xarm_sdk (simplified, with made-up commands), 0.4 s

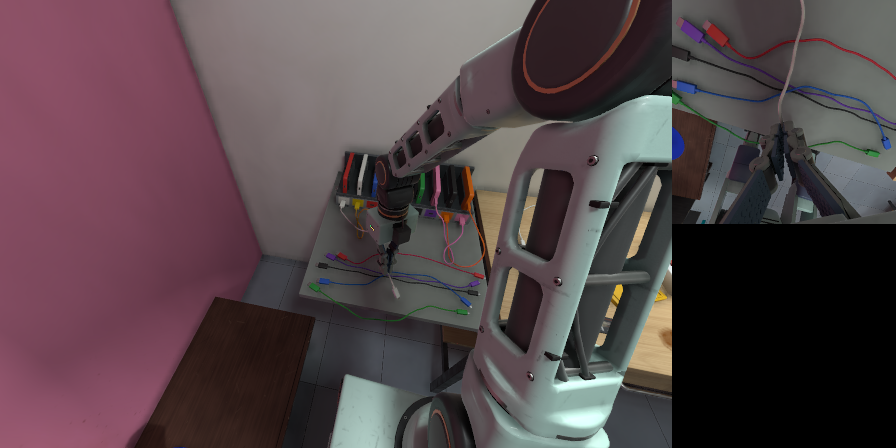R 382 119 105, -12 -8 -99, 61 -79 -1, 2. Base. Camera -5 154 696, 63 16 -76, 24 -97 0
arm.set_servo_cartesian([382.3, 119.0, 104.6, -179.5, 8.2, 37.9])
arm.set_gripper_position(14)
base.move(0.0, 0.0, 0.0)

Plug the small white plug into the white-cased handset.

arm.set_servo_cartesian([426.2, 98.1, 105.0, -179.9, 8.2, 54.9])
arm.set_gripper_position(0)
base.move(0.1, 0.0, 0.0)
